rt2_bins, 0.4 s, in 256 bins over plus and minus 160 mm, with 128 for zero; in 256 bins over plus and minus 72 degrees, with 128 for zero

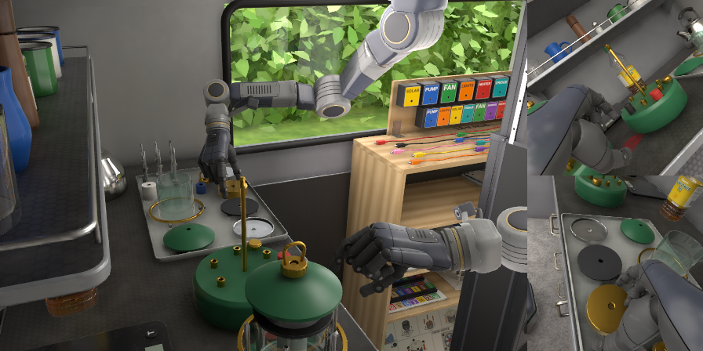R 411 -423 25, -21 23 -95, 74 67 0, 56, tips 15 -2 124, 15 95 126, 6 44 75, -10 40 66, -22 39 60. L 459 87 88, 52 -37 -77, -63 44 -64, 29, tips 15 -16 124, 15 -77 125, 6 -44 74, -10 -40 66, -21 -39 59. Base. Camera 858 524 503, -45 -80 -40, -87 50 0

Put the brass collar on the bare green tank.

0 128 128 127 128 128 128 125 128 133 128 128 125 128 128 128 128 128 128 128 128 128 128 128 128 128 128 128 128 179 128 128 128 128 128 128 128 128 128 128 128 128 128 128 128 128 128 128
